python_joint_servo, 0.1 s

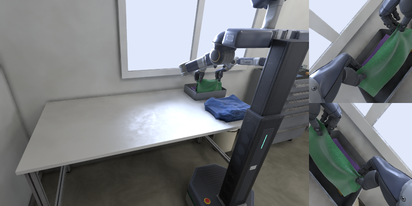R joints 47 69 -94 72 66 -44 9, 614 -219 957, -1 0 -100, 93 36 -1, 3, tips 15 34 124, 21 52 126, 2 52 127, -13 48 122, -28 49 109. L joints 11 62 -80 67 36 -59 44, 605 -19 959, 0 0 -100, -96 29 0, 3, tips 20 -35 124, 21 -55 127, 3 -51 127, -12 -48 121, -28 -49 110. Torso joints 693. Base. Camera -723 842 1491, 85 -27 -46, -28 -96 4
right.servo_j([0.819, 1.209, -1.633, 1.265, 1.145, -0.773, 0.160])
right.gripper.move(0.003)
right.move_thumb(0.015, 0.034, 0.124)
right.move_index(0.021, 0.052, 0.126)
right.move_middle(0.002, 0.052, 0.127)
right.move_ring(-0.013, 0.048, 0.122)
right.move_little(-0.028, 0.049, 0.109)
left.servo_j([0.200, 1.080, -1.390, 1.170, 0.623, -1.032, 0.766])
left.gripper.move(0.003)
left.move_thumb(0.020, -0.035, 0.124)
left.move_index(0.021, -0.055, 0.127)
left.move_middle(0.003, -0.051, 0.127)
left.move_ring(-0.012, -0.048, 0.121)
left.move_little(-0.028, -0.049, 0.110)
torso.move(0.693)
base.move(0.000, 0.000, 0.000)

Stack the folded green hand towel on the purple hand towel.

right.servo_j([0.780, 1.197, -1.620, 1.186, 1.171, -0.756, 0.109])
right.gripper.move(0.000)
right.move_thumb(0.021, 0.078, 0.100)
right.move_index(0.018, 0.024, 0.111)
right.move_middle(0.005, 0.035, 0.118)
right.move_little(-0.028, 0.050, 0.109)
left.servo_j([0.165, 1.085, -1.375, 1.084, 0.645, -0.998, 0.734])
left.gripper.move(0.000)
left.move_thumb(0.022, -0.079, 0.099)
left.move_index(0.018, -0.025, 0.112)
left.move_middle(0.005, -0.035, 0.118)
left.move_ring(-0.013, -0.048, 0.122)
left.move_little(-0.028, -0.050, 0.109)
